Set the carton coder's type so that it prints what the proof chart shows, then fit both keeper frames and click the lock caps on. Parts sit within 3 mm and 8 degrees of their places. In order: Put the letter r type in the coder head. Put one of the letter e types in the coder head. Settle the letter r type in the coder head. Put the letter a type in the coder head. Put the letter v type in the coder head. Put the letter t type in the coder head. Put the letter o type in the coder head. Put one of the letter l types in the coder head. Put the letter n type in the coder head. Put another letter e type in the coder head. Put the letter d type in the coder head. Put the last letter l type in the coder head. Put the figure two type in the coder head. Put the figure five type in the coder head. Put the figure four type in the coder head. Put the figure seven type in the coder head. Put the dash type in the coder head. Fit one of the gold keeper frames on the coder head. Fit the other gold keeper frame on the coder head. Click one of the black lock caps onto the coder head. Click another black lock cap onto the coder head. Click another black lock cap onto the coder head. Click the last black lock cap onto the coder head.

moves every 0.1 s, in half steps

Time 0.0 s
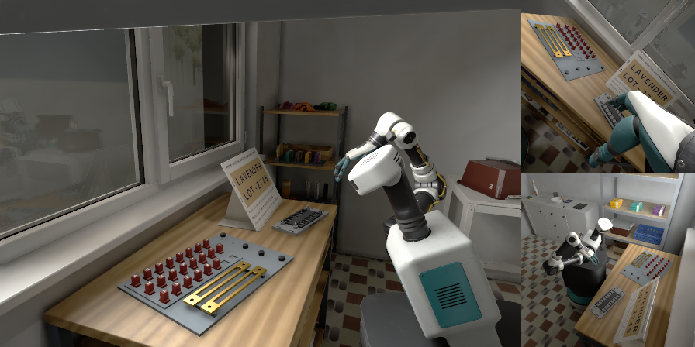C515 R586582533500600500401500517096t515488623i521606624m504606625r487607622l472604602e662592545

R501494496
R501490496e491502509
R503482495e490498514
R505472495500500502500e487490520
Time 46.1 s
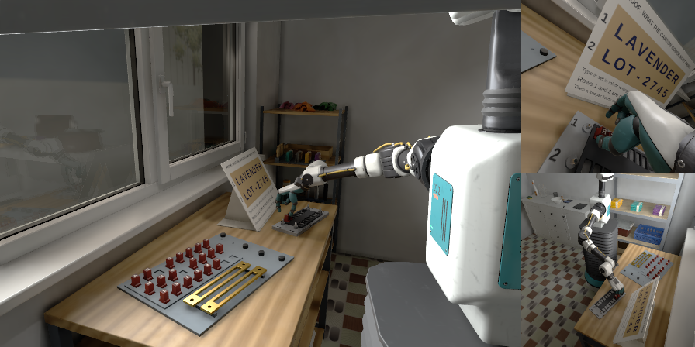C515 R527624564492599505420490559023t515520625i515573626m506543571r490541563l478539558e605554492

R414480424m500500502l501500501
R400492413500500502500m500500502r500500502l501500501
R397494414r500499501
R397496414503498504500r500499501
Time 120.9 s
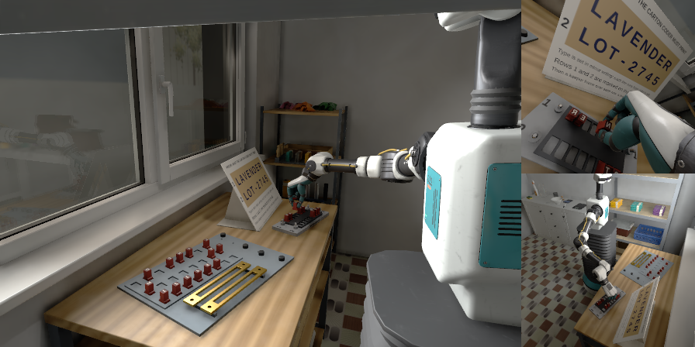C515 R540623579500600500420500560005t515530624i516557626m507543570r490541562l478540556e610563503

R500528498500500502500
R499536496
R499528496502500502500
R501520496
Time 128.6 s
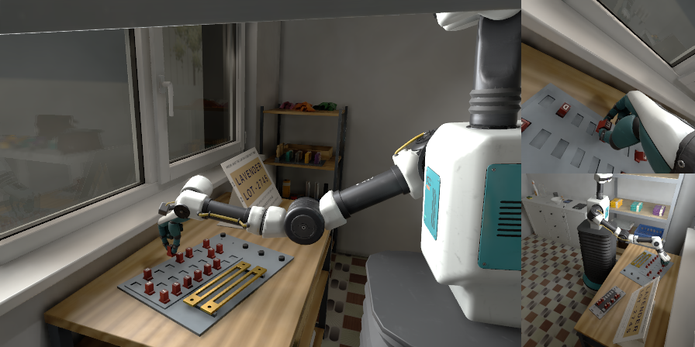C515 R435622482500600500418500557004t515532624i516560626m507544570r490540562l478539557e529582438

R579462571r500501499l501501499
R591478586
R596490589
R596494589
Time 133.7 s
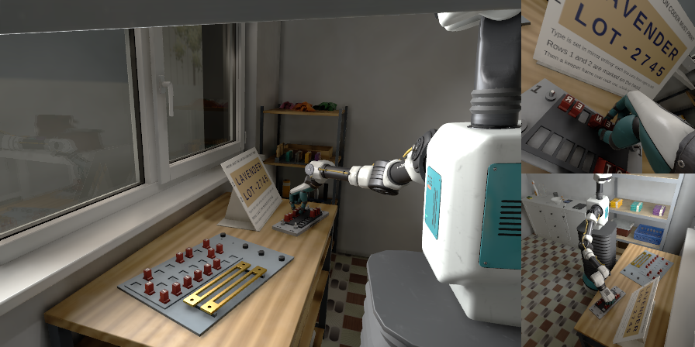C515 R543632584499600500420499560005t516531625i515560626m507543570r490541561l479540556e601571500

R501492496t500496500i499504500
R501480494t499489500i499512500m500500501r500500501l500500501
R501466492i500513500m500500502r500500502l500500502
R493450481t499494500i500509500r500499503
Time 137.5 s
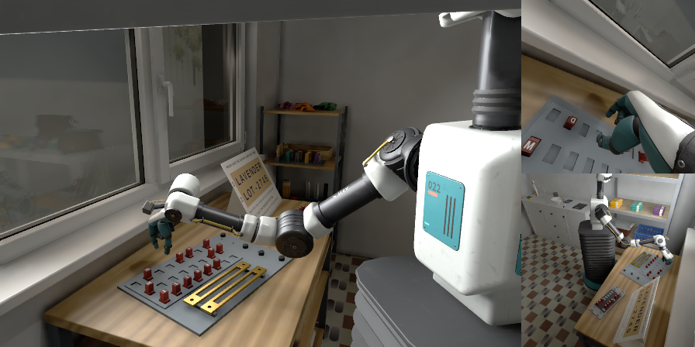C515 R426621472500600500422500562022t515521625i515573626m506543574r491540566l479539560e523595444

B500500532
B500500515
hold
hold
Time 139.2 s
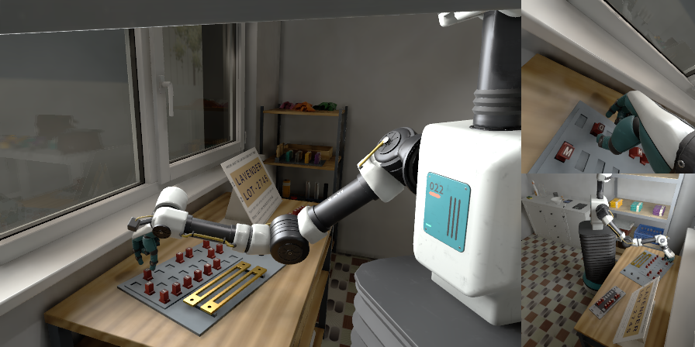C515 R421627463500600500418500557022t515521625i515573626m506543574r491540566l479539560e520596440

R504530497
R504536497i500492500
R502524500t499505500i500492500
R504510497t499505500i500492500
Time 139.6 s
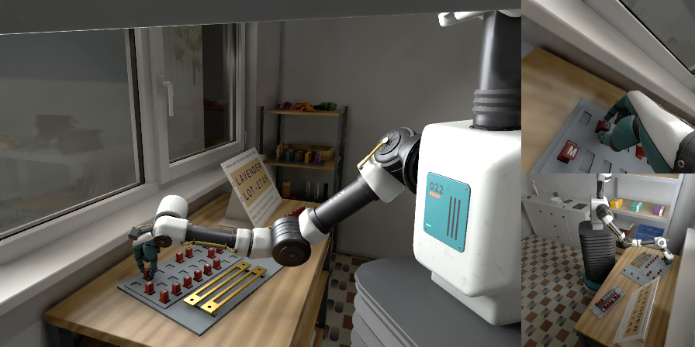C515 R421633463500600500418500557010t515528625i515563626m506543574r491540566l479539560e521597439

R504504497t500505500i501492500
Rt500505500i501492500
Rt500501500i500496499
Rt501504499i501494498m500500499r499500499l500500499
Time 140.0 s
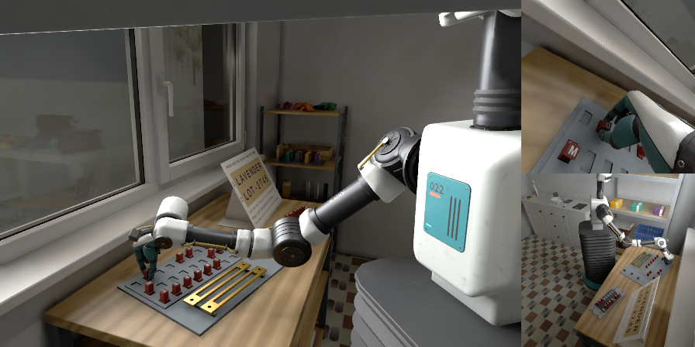C515 R421633463500600500418500557006t515530625i516558627m506543574r491540566l479539560e521597439

Rm500500497r499500497l500501498
Rr500500497
Rt500504499m500500497r500500497l501501498
hold
R502490500
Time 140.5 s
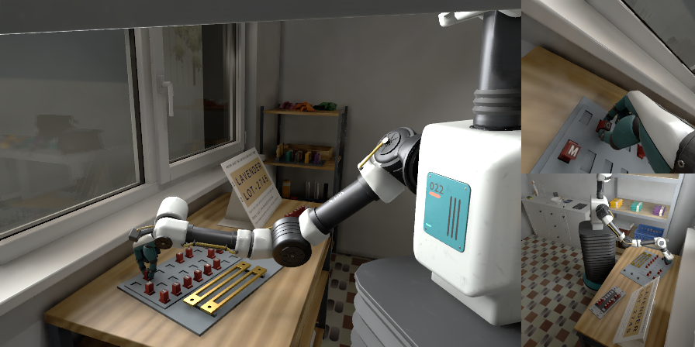C515 R421634463500600500418500557005t515531625i516558626m506544571r490540563l479540557e521597439

R502478500
R502458502
R505436503
R517428518500494500500
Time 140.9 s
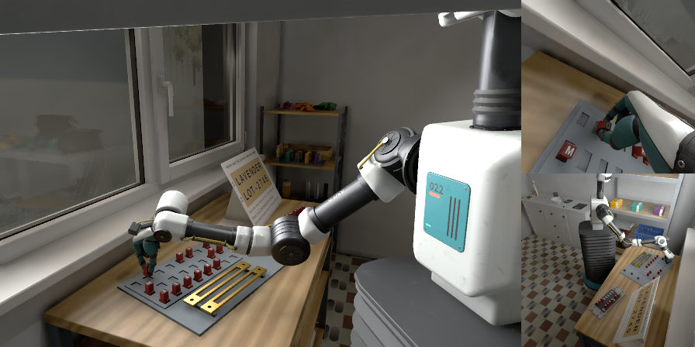C515 R421628463500600500418500557005t515530625i516558626m506544570r490540562l479540557e520596440

R534436539500484500500
R549456560500472500500
R555476569500464500500
R555486569500460500500
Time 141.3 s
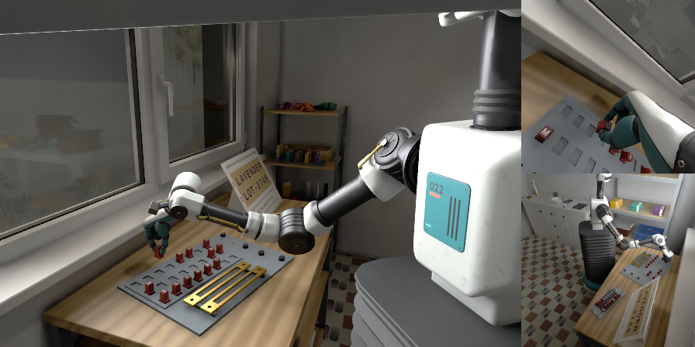C515 R428619473500600500411500545005t515530625i516558626m506544570r490540562l479540557e527596455

R556492567500458500500
R554492563500466500500
R549492558
R539494545
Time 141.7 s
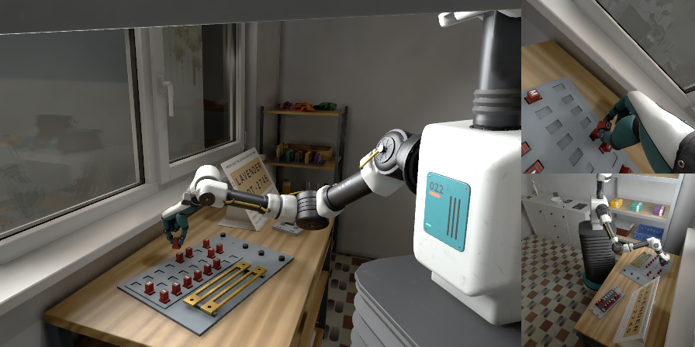C515 R438619485500600501403500524005t515530625i516558626m506544570r490540562l479540557e541589476

R529494532
R517496520
hold
hold
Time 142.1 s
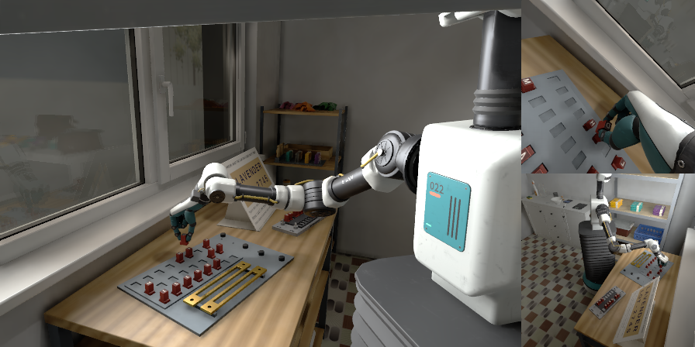C515 R442619489500600500403500524005t515530625i516558626m506544570r490540562l479540557e546583483

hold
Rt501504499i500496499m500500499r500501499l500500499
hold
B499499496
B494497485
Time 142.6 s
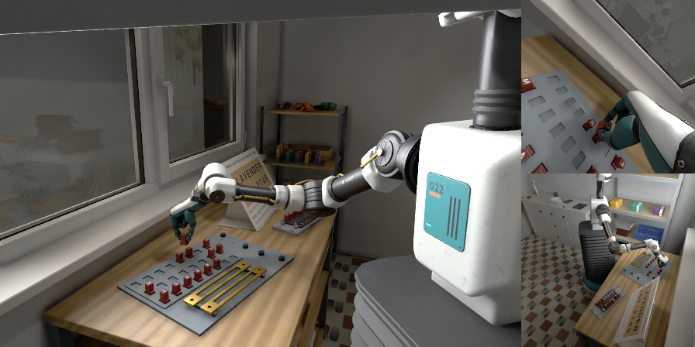C515 R442619490500600500403500525005t515530625i516558626m506544570r490541562l479540556e546584483

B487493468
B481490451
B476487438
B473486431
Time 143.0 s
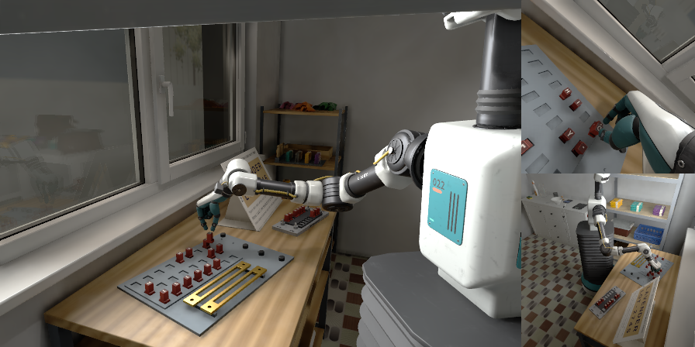C515 R463619513500600500407500537002t516533624i516555626m506544570r490541562l479540556e566583494

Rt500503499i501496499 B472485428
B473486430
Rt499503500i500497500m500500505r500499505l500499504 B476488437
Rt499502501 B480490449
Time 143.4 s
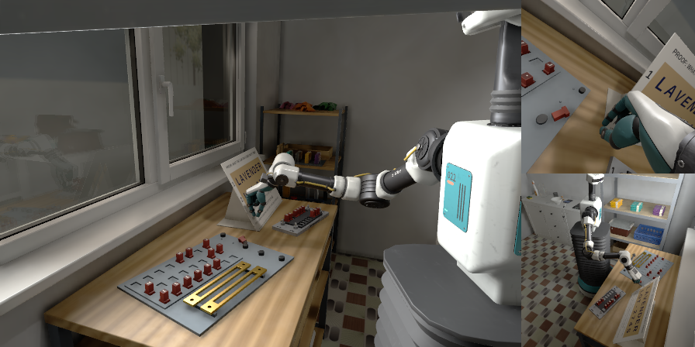C515 R502619544500600500416500554000t516536623i517552625m506543570r490541562l479540556e598584505

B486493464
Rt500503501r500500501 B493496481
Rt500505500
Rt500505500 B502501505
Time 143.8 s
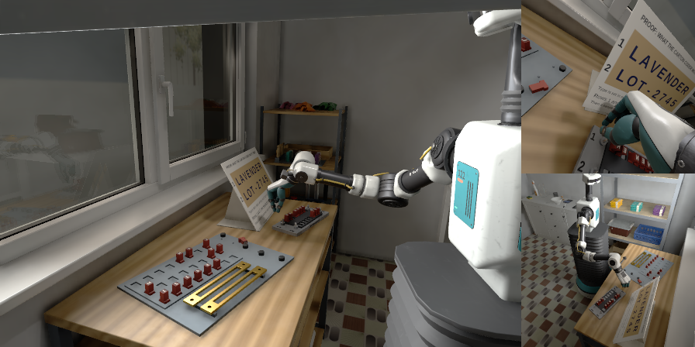C515 R517618553500600500420500560000t515538625i517551625m506544574r490540566l478539560e610584507

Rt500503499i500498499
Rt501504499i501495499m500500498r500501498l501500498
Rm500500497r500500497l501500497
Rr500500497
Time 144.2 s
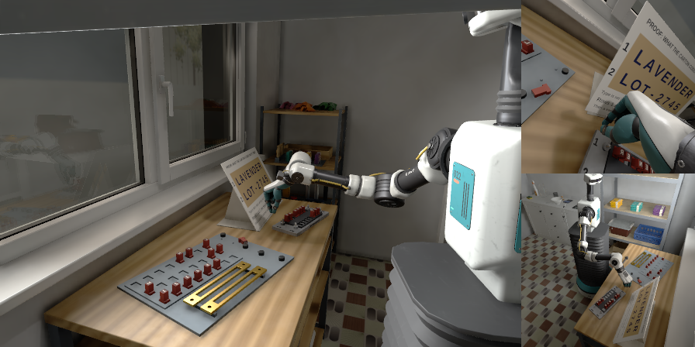C515 R514619552500600500419500559000t515540625i517551626m506544573r490540565l479539558e608584507

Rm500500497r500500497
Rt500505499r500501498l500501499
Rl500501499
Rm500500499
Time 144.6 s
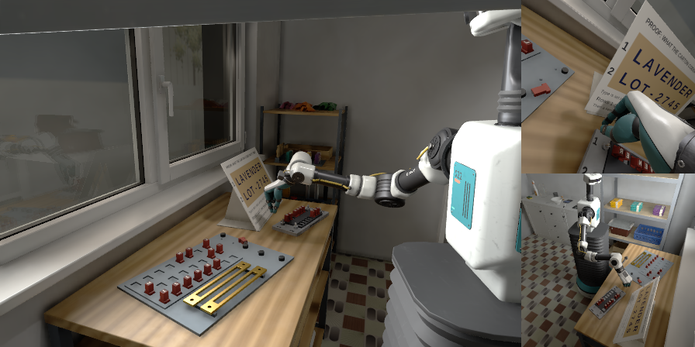C515 R515619552500600500419500559000t515540625i517551626m506544570r490541562l479540556e608584507

Rt500505498
hold
Rt500504498
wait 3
R494496485502496500500t500502499i500499499
R488498473506490499500t500494500i499507501m500500502r500500502l500499501
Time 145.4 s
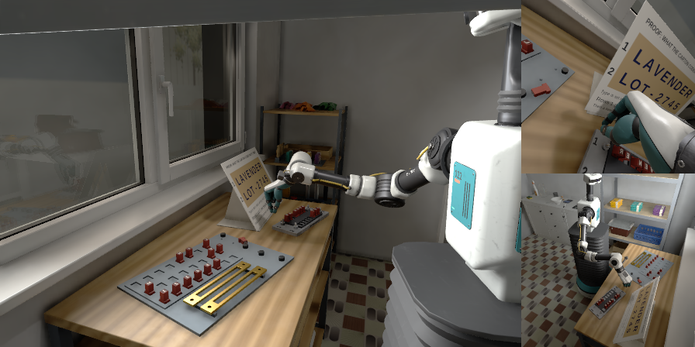C515 R515619551500600500419500559000t515539624i517551625m506544569r490541562l479540556e608584506

R480498460514480500500t500486500i498517501m500500504l500499503
R480498458520472499500t500484500i498521501m500500505l500499503
R480498458524466500500i499514499m500500502r500500502
R482498462524464499500m500500501l500500501
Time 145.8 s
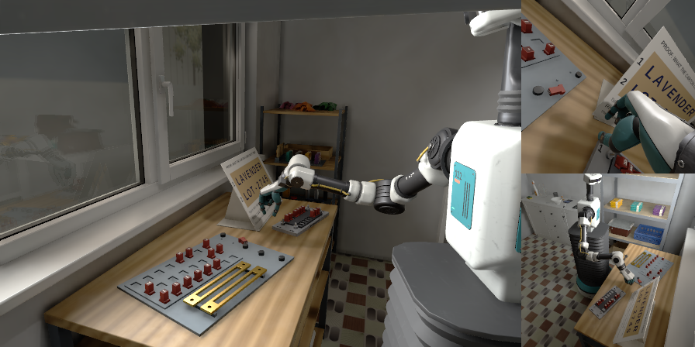C515 R510619545500599511411495545017t515525624i515570626m506544574r490541564l479539559e607589503

R482498462524462499500r500500502
R482500462522462499500r500499501
R482500462524462500500
R484500462524464500500
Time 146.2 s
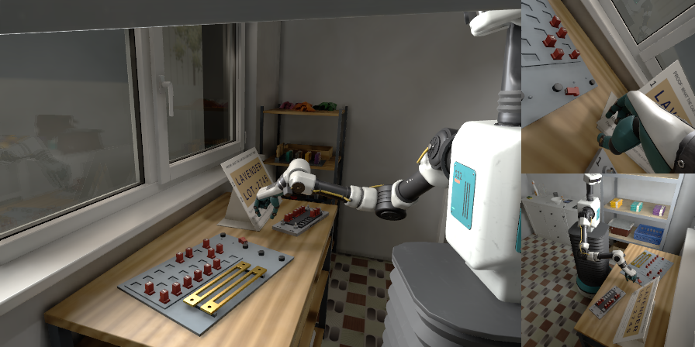C515 R507619539496596526403490521020t515523624i515571625m506544574r490540566l478539559e607592500

R484498462524464499500
R484498462522464499500
R482498462522464499500
R485500464524464499500
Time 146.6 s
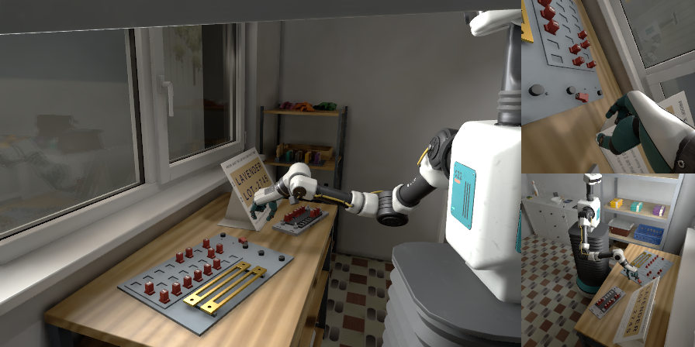C515 R503619533489591539401490496020t515523624i515571625m506544574r490540566l478539559e607596497

R484500462524464500500
R485500464524462500500
R485500464522462499500
R483500464524464499500
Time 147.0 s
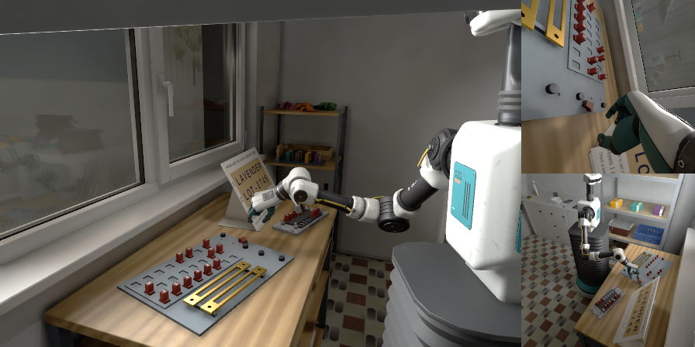C515 R500620527480585548404492474020t515523624i515571625m506544574r490540566l478539559e607599493

R482500460524464499500
R480504457522466499500
R477506451516474500500
R474512449508486501500
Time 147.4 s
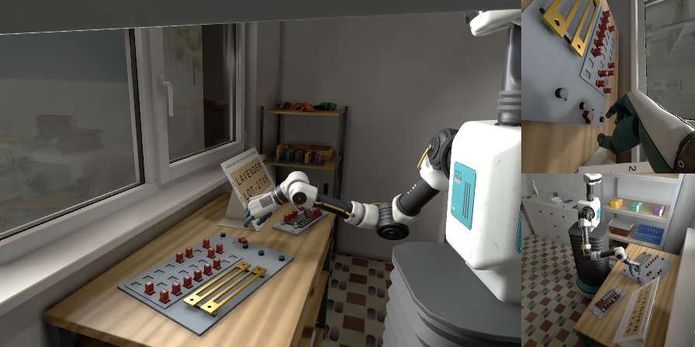C515 R495621519469577555413500451020t515523624i515571625m506544574r490540566l478539559e604604488

R480516462
R489520481
R499518496
R502512500
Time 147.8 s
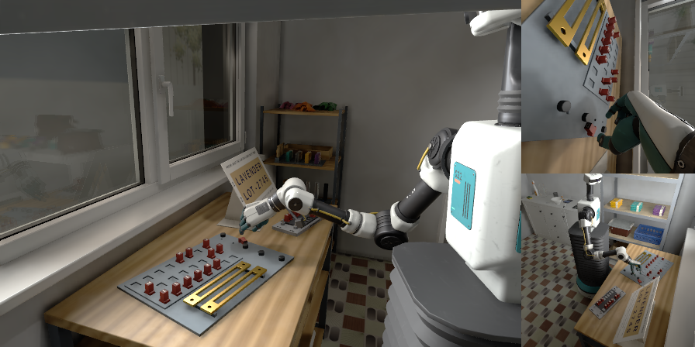C515 R492625515467577555414500449020t515523624i515571625m506544574r490540566l478539559e601607482

R504504497
hold
hold
hold
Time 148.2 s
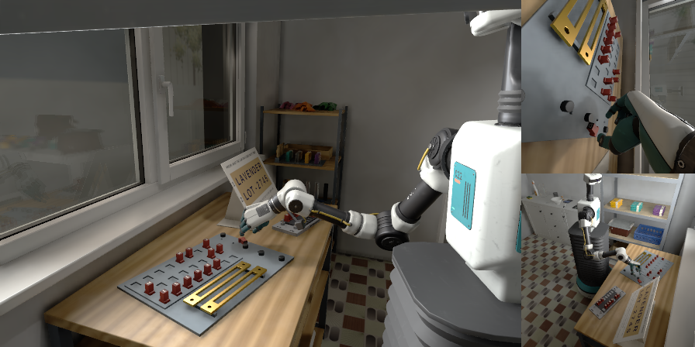C515 R492626515467577555414500449020t515523624i515571625m506544574r490540566l478539559e601608481

R498500502496496499500
R495506509492494497500
R492518515492496497500
R491530520
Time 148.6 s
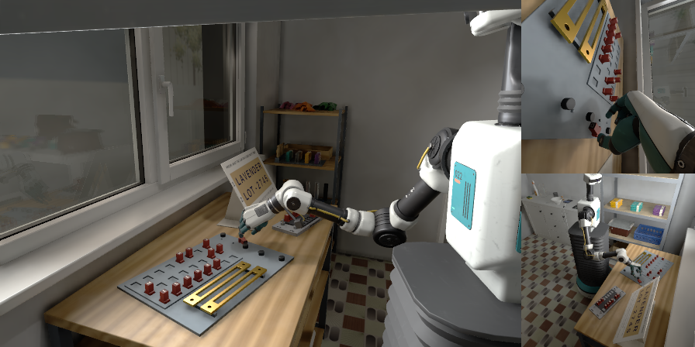C515 R491629517467580551415499447020t515523624i515571625m506544574r490540566l478539559e600606483

R488536518
R488534516
R492528513
R496520511
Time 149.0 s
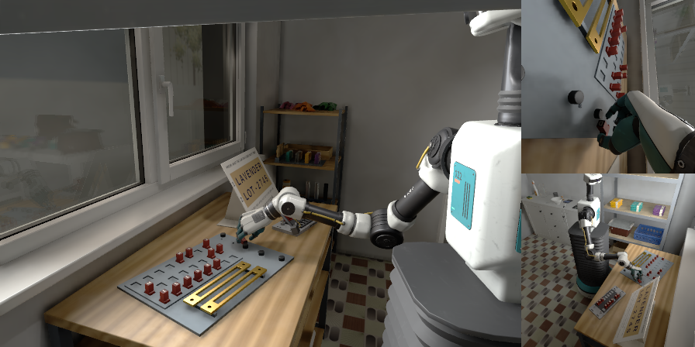C515 R489635520467580551415499447020t515523624i515571625m506544574r490540566l478539559e598607482

R497510505
hold
hold
hold
Rt501505500i500497500
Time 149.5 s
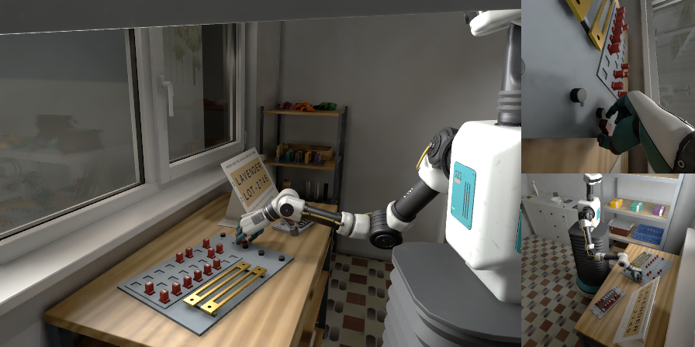C515 R489637520467580551415499447020t515523624i515571625m506544574r490540566l478539559e597607482

hold
Rt500504500
Rt500504500i500497500
Ri500497500
Rt500503500i500497500
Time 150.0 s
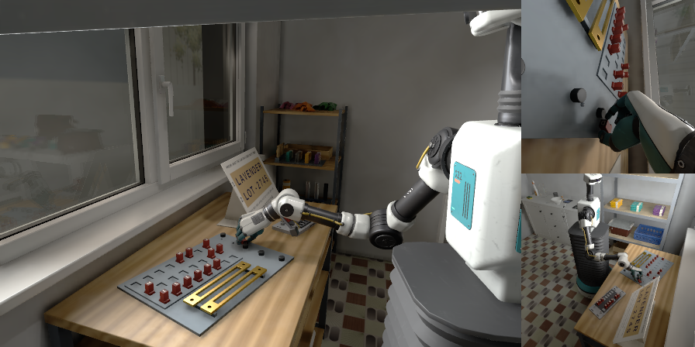C515 R489637520467580551415499447011t515529624i516567625m506544574r490540566l478539559e597607482

Rt500503500i500496500
Rt500503500
Rt500503500i500496500
Rt500503500i500496500
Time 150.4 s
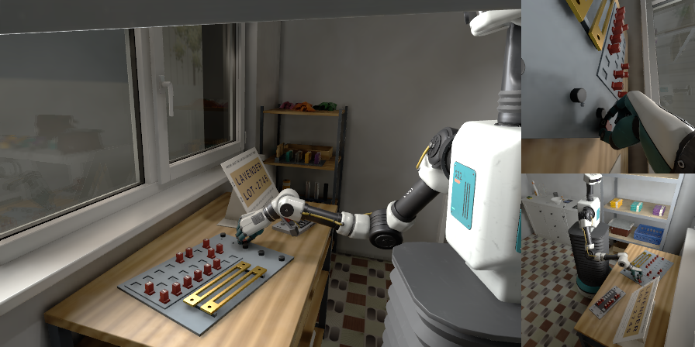C515 R489637520467580551415499447005t515533624i516563626m506544574r490540566l478539559e597607482

Rt500503500i500496500
Rt500501500
Rt500503499i500496499m500500499
Rm500500497r500501498l501500498
Rt500505499i501495499r500500497
Rm500500497l501500497
Rm500500497r500500497
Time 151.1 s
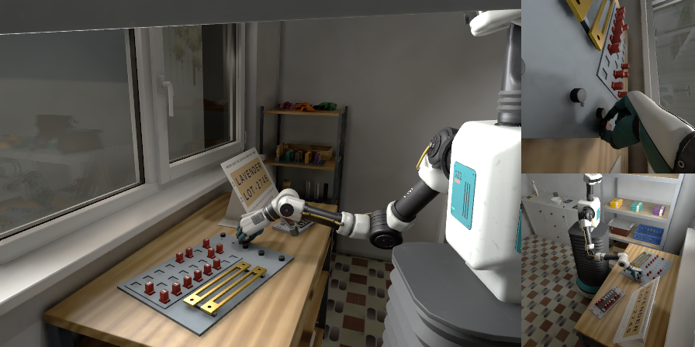C515 R489637520467580551415499447004t515533624i516561626m506544571r491540563l479539557e597607482

Rl500501498
Rm500500498
hold
R502494500
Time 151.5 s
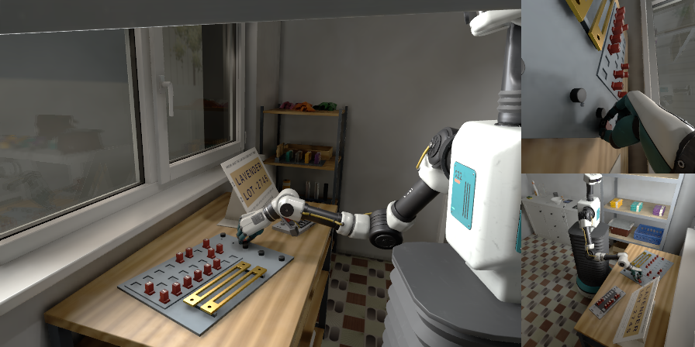C515 R489637520467580551415499447004t515533625i516561626m506544569r491540561l479540555e597607482

R502484500
R502470498
R502446498498500500500
R500430498494504501500
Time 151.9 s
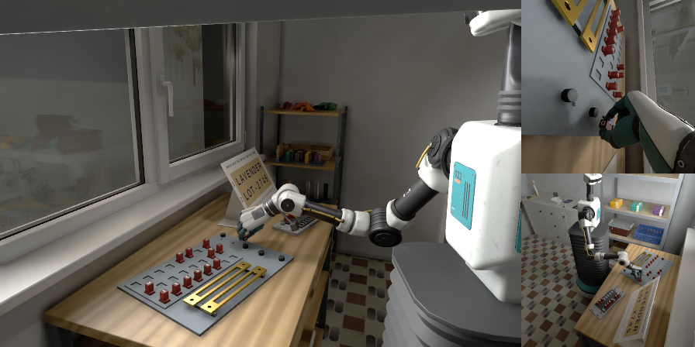C515 R489630521467580550415498447004t515533625i516561626m506544568r491540561l479540555e597606483

R500432500484512500500
R502448502474520500500
R505462505468526501500
R509470507466526501500
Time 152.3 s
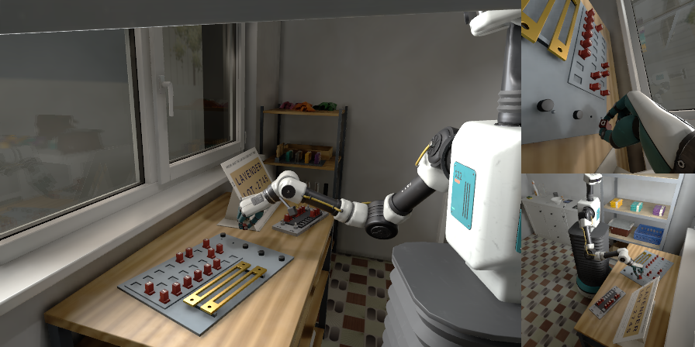C515 R489622521473587540409490460004t515533625i516561626m506544568r491540561l479540555e596602488

R513476508466526501500
R516480510464526501500
R518484512464526501500
R520486513466526501500
